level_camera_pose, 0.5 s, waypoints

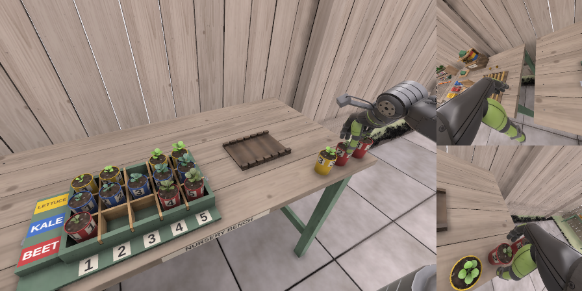R 416 375 501, -2 100 1, 34 0 94, 67, tips 15 6 125, 23 87 126, 7 88 126, -10 40 66, -22 39 60. L -556 244 21, 0 100 1, 86 0 -50, 96, tips 15 12 123, 21 -106 124, 4 -106 125, -13 -107 122, -28 -104 102. Base. Head -25 38. Camera 1283, 0 61 79, 100 0 0
R604594375498600501534500594067t500500500i500500500m500500500r500500500l500500500 L361561255500600501586500450096t500500500i500500500m500500500r500500500l500500500 B500500500 E500500

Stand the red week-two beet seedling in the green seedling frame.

R604600375498600501534500594067l501500500 L361561255500600501587500450096
